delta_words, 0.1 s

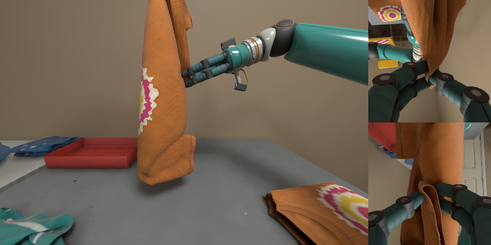R 13 -33 337, -93 38 0, 0 0 -100, 16, tips 0 -17 146, 12 16 146, -12 17 147. L -50 -231 314, 79 57 21, -11 -21 97, 0, tips 0 6 146, 12 -6 148, -12 -5 147. Base. Head 0 14. Camera 1094, 0 24 97, 100 0 0

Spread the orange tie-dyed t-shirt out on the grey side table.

R right 0 close 9t500505500i500495500m500495500 L right 0t500467476i500529483m500526485 B500500500
